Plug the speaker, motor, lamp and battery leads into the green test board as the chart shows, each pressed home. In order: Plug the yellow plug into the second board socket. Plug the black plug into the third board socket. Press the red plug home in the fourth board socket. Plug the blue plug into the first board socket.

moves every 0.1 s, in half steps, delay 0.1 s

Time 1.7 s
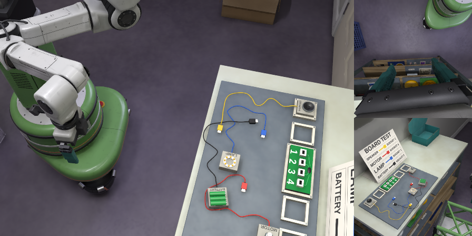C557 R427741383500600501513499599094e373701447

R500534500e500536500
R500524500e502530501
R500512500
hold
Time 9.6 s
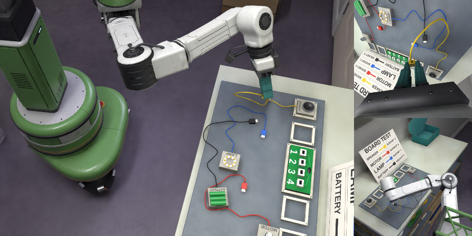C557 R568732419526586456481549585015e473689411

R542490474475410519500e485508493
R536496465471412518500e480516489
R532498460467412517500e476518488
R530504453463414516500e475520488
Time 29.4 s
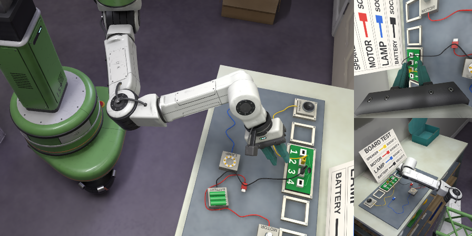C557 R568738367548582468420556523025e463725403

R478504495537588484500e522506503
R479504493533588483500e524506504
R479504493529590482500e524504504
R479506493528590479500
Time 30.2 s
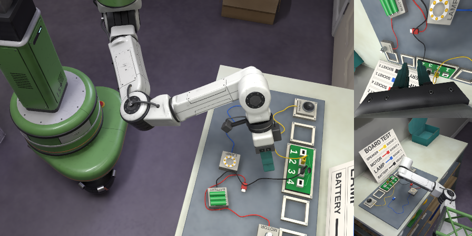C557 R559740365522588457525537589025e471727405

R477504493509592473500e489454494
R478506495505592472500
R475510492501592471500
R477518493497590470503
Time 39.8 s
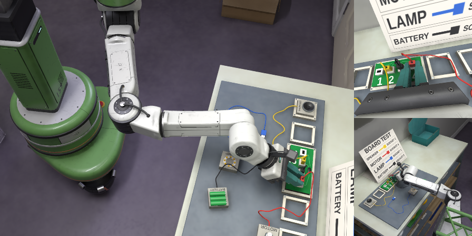C557 R585757361575563480474500403015e461730403

R499522502
hold
R499512502
R499500502
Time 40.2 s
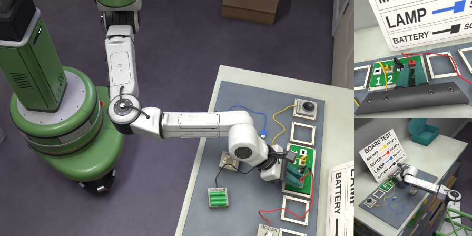C557 R585758361575563480474500403015e461731403

R499498502
R499496502
hold
R500496500
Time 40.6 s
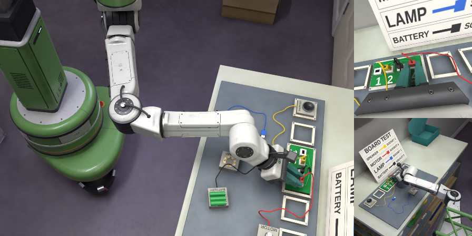C557 R585758361574565480474500403015e462730403

hold
hold
hold
R500500500500500500510
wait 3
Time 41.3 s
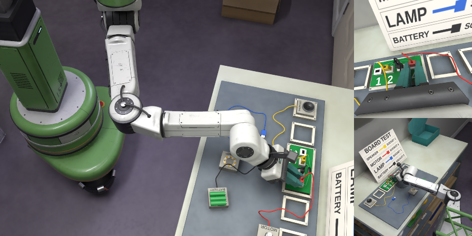C557 R585758361574565480474500403022e462730403

R497500501
R493496502
R486488504
R477472507e472480497
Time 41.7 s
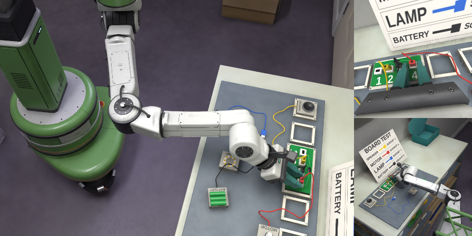C557 R584758361574565480474500403025e460730403

R469460513504504499500
R468440521513514500500
R474428527525528500500
R483434532540546498500
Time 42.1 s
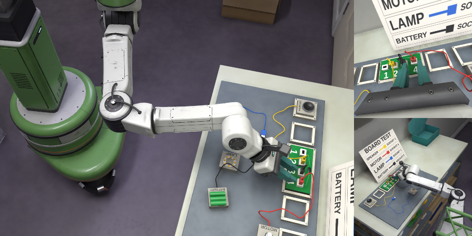C557 R578748365573566479467506406025e454723403

R491452535553560498500e510464501
R495470534556568497500
R495484530556572495500
R493492527554574494500
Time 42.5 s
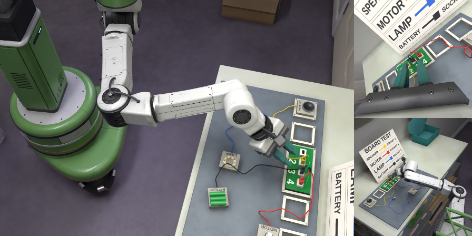C557 R576739372564573474432537437025e457718403

R493498527552576494500e527488502
R494498525549580491500e527492502
R494500525547582490500e530492503
R492506525544582489500
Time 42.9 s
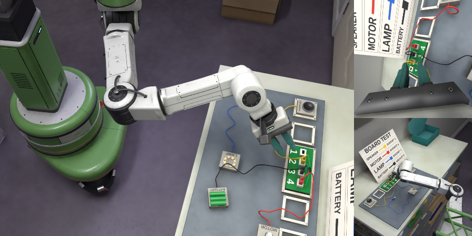C557 R575738377552580470416554499025e463717403

R492504525539582489500
R493504523538584487500
R495504523536586486500e532498506
R493506523532586485500
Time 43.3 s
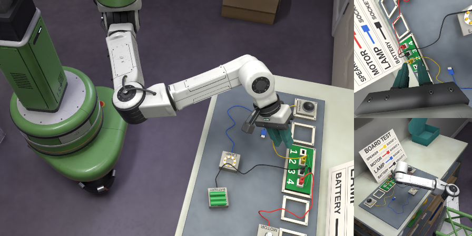C557 R573739382540585466439552560025e469718404

R492504525528588486503
R492506525524588483500
R494504525521590481500e533498508
R495504523519590481500e525468508
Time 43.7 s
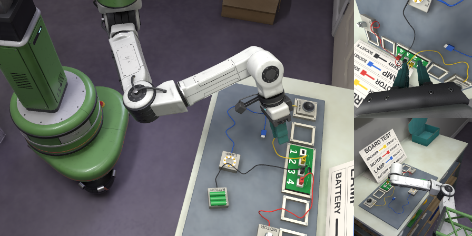C557 R572740387526588461495541591025e476719406

R493502523514590481500e514440509
R492504525511590478500e513438511
R491506527509590478500e517442514
R492506525505590477500e522440517
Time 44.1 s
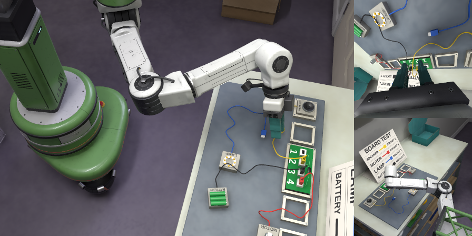C557 R570741392512589457557529577028e480707408

R492506525501590477500e526450519
R491512527495590475500e527454521
R491516529490588474500e530474518
R492526533483584474500e533474521
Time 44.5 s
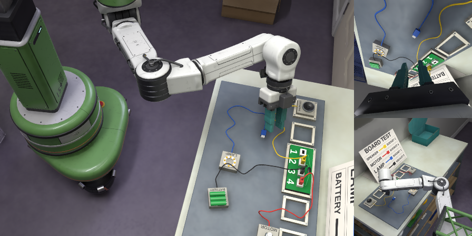C557 R568743398498588452596516524028e485698412

R493536534478576476500e537482522
R493542529476552484500e534498517
R495546523477526493500e527516509
R495536515484508499500e518516504
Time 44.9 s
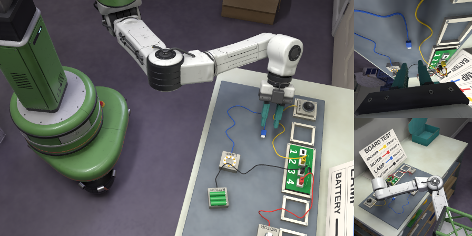C557 R567751404486580442598501478028e493697416

R499524510491502501500
R499512504
hold
hold
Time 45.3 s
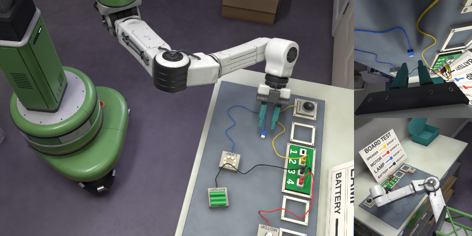C557 R567756406484577438597500476028e494699416

hold
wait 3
R500506500e501494503
R500516500500502500500e503490505
R498528499500504500500e508492507
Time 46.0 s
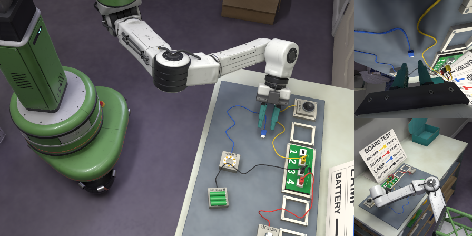C557 R567757406484577438597500476028e495698416

R498538499500506500500e508506502
R498534499e508512501
R498524499500504500500
hold
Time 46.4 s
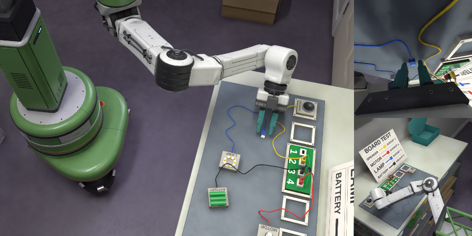C557 R566764406482577438596500472028e496699417

hold
R500498500
R500500500500500500472
hold
hold
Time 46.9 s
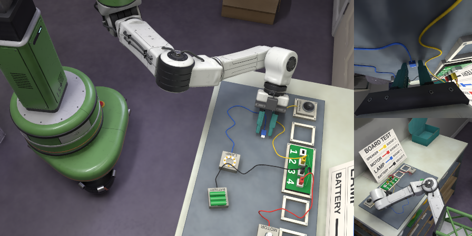C557 R566764406481577438596500472025e497700417

R500498500
hold
hold
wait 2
R500488500501498498500
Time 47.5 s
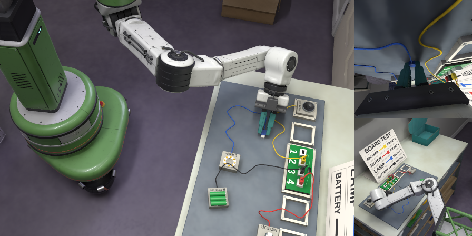C557 R566764406481577438596500472015e497700417

R502474501504494495500
R502452501509488492500
R506436502511478493500e459464491
R509430497514456502500e452456493
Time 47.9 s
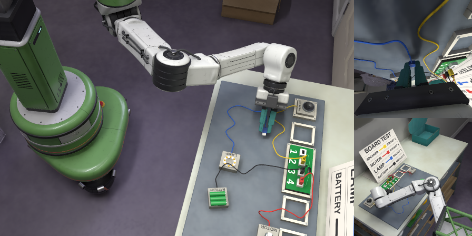C557 R567757406488580441598498478015e491695415

R515438492514432515500e450462492
R519452487511418525500e456488486
R519466487505412529500e464514480
R519478487499410529500e469514484
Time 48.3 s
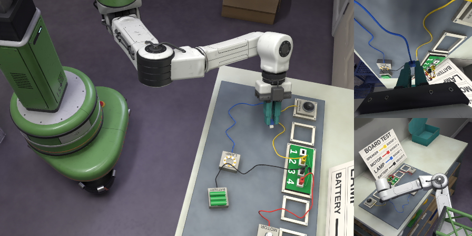C557 R570746404507585447596510527015e482691413

R519484487495410530500e472506489
R519488485491410529500e475496494
R518490485489412528500e475494494
R516492484483412528500e475496494
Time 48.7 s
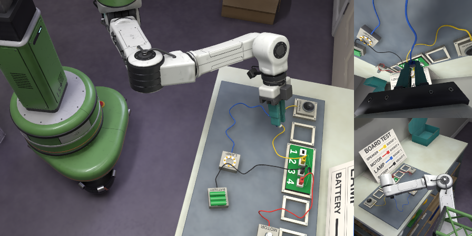C557 R574743401521586453556529578015e476691411

R518494485481410527500e478498495
R518498485477412526500e478500495
R517496487474412523500e478500495
R519496487472412522500e480500496
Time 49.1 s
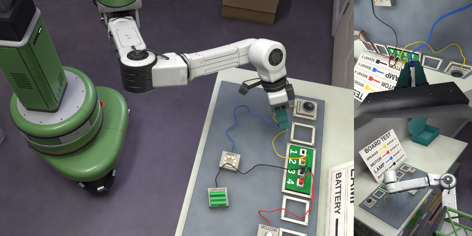C557 R578742398533584458493546588015e472691410

R518496485468414521500e480500496
R518496485466414521500e482500496
R518496485462414519500e482500496
R518496485459416516500e482500496
